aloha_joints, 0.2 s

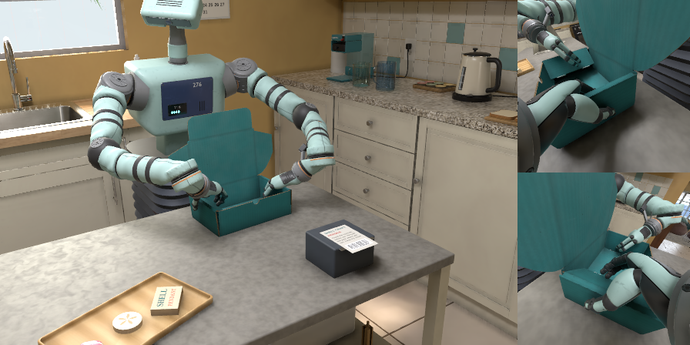R joints 64 37 -45 63 149 -116 -9, 485 -128 58, -53 2 -85, -2 100 4, 53, tips 13 6 105, 18 72 105, 4 73 106. L joints 68 33 -56 56 151 -111 -16, 479 98 27, -56 4 -83, 8 100 0, 3, tips 19 -38 104, 18 -54 105, 4 -54 103. Torso joints 226. Base. Camera 1636 -644 605, -81 48 -34, 52 85 -3
[1.189, 0.570, -0.985, 0.984, 2.636, -1.933, -0.285, 0.03, 0.019, -0.038, 0.104, 0.018, -0.054, 0.105, 0.004, -0.054, 0.103, 1.112, 0.643, -0.780, 1.097, 2.604, -2.031, -0.164, 0.66, 0.013, 0.006, 0.105, 0.018, 0.072, 0.105, 0.004, 0.073, 0.106, 0.226, 0.000, 0.000, 0.000]

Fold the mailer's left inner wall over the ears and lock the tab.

[1.189, 0.561, -0.993, 0.961, 2.654, -1.950, -0.276, 0.00, 0.023, -0.070, 0.082, 0.016, -0.029, 0.093, 0.004, -0.050, 0.101, 1.121, 0.640, -0.791, 1.093, 2.599, -2.039, -0.157, 0.61, 0.013, 0.010, 0.105, 0.018, 0.068, 0.105, 0.004, 0.072, 0.106, 0.226, 0.000, 0.000, 0.000]
